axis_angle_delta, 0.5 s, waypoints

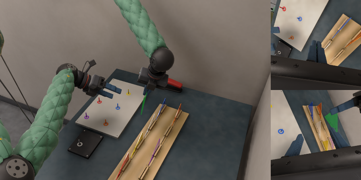R 633 -198 169, 84 -6 -53, 42 -54 73, 70. L 767 -223 177, -20 27 -94, 92 -27 -28, 1. Camera 590 -1094 931, 11 76 -64, 99 -15 -1

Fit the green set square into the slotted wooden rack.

right position: -3.3 -2.9 0.2; rotation: 0.09 1.00 0.01 6.3
left position: 7.7 -5.7 -4.1; rotation: -0.24 -0.59 -0.78 20.9; gripper: 0.0
